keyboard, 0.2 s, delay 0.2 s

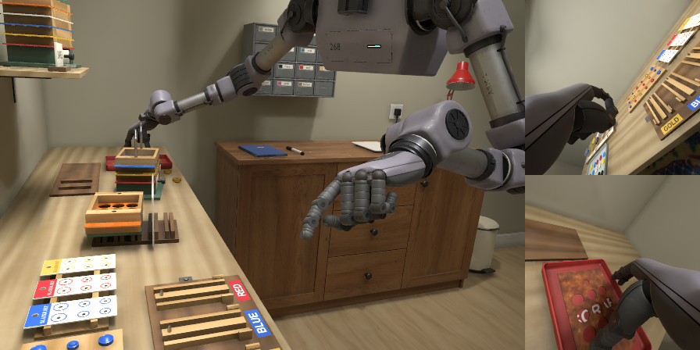R -455 341 1546, -2 100 1, -84 -2 54, 96, tips 15 -12 123, 26 106 124, 5 105 125, -11 40 66, -27 38 59. L 125 211 477, -17 85 -49, 88 36 32, 0, tips 32 -78 94, 26 -110 121, 5 -40 64, -11 -38 59, -27 -36 54. Base. Camera 396, 1 26 97, 100 -5 0

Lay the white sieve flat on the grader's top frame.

R> a3 r5 s15 i1 q2 l1 x5 thumb 0 9 1 index -1 -7 1 middle 0 -5 0
